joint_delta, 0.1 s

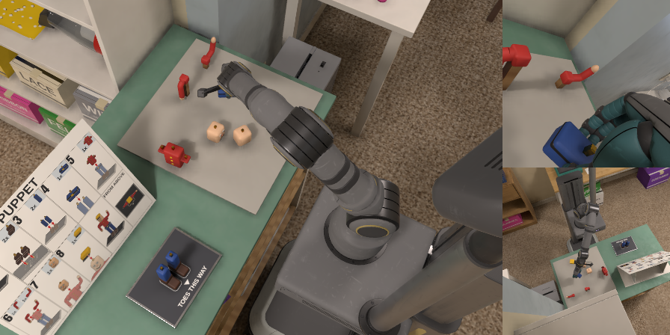R joints -20 36 -46 104 -3 21 48, 513 -205 99, 1 -1 -100, 51 -86 1, 26, tips 13 20 104, 18 58 105, 3 59 105. Torso joints 569. Base. Camera 124 475 1198, 18 -41 -89, -88 -47 3

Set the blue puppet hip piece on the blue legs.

R318410433622436470522485t501513497i499491498m500496499 B500500500
